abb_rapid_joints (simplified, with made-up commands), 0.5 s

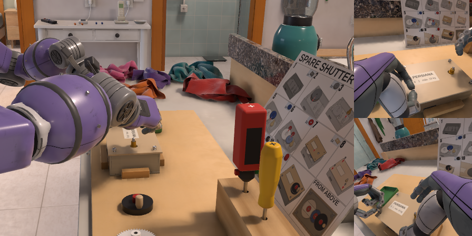R joints 99 61 -76 115 -79 31 -142, 482 -52 133, -27 74 -62, 94 34 0, 61, tips 15 9 124, 21 84 125, 4 85 125, -12 85 122. L joints 54 52 -30 134 46 -64 69, 459 96 78, 0 -57 -82, -100 0 0, 0, tips 17 -35 106, 19 -54 108, 6 -44 68, -10 -41 60. Torso joints 354. Base. Camera 414 -905 445, 19 92 -33, 98 -19 3
T_ROB_R: MoveAbsJ [98.7,61.3,-76.4,115.2,-79.2,30.8,-142.3], v10, fine, tool0;
T_ROB_R: g_MoveTo 60.8;
T_ROB_R: Set_thumb [15.4,8.7,123.9];
T_ROB_R: Set_index [20.8,84.2,125.4];
T_ROB_R: Set_middle [3.7,84.7,124.9];
T_ROB_R: Set_ring [-12.2,84.7,121.7];
T_ROB_L: MoveAbsJ [53.5,52.4,-30.1,133.9,46.3,-64.1,68.6], v10, fine, tool0;
T_ROB_L: g_MoveTo 0.0;
T_ROB_L: Set_thumb [17.2,-35.2,106.3];
T_ROB_L: Set_index [18.8,-54.4,107.9];
T_ROB_L: Set_middle [6.2,-44.1,68.1];
T_ROB_L: Set_ring [-9.8,-41.2,60.3];
Set_torso [354.0];
Set_base [0.0,0.0,0.0];

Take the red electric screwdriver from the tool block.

T_ROB_R: Set_index [20.8,84.1,125.4];
T_ROB_R: Set_middle [3.7,84.8,124.9];
T_ROB_R: Set_ring [-12.2,84.4,121.7];
T_ROB_L: MoveAbsJ [52.4,52.2,-30.5,133.5,45.1,-63.0,68.2], v20, fine, tool0;
T_ROB_L: Set_thumb [17.5,-37.1,105.7];
T_ROB_L: Set_index [19.6,-51.7,106.5];
T_ROB_L: Set_middle [6.2,-44.2,68.2];
Set_base [-0.2,0.0,0.0];
